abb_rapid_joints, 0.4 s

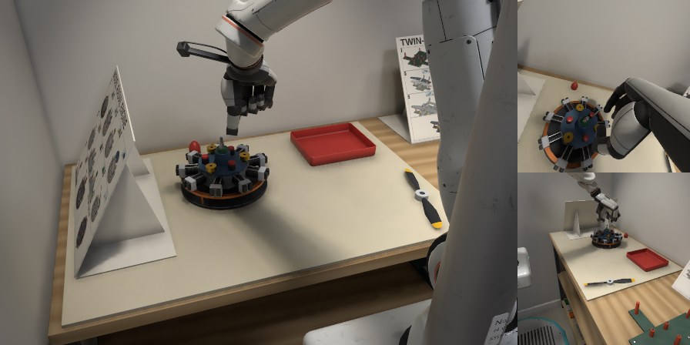R joints -18 16 102 -45 40 57, 690 150 167, 3 10 -99, 92 -39 -2, 19, tips 24 38 155, 24 95 157, 9 62 105, -14 58 93, -30 55 84. Torso joints 508. Base. Camera -248 370 628, 82 -24 -52, -29 -96 -2
MoveAbsJ [-17.6,15.9,102.5,-44.7,40.0,56.6], vmax, fine, tool0;
g_MoveTo 19.2;
Set_thumb [24.1,38.3,154.6];
Set_index [24.3,95.4,156.9];
Set_middle [9.2,62.1,104.8];
Set_ring [-14.1,57.9,93.1];
Set_little [-30.0,55.1,84.4];
Set_torso [507.9];
Set_base [0.0,0.0,0.0];

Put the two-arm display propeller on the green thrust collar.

MoveAbsJ [-16.2,14.3,104.5,-43.6,39.1,55.1], vmax, fine, tool0;
Set_thumb [24.2,38.4,154.6];
Set_index [24.3,95.4,156.8];
Set_middle [9.2,62.1,104.9];
Set_ring [-14.1,57.5,93.5];
Set_little [-29.5,55.2,84.5];
Set_base [0.0,0.1,0.0];
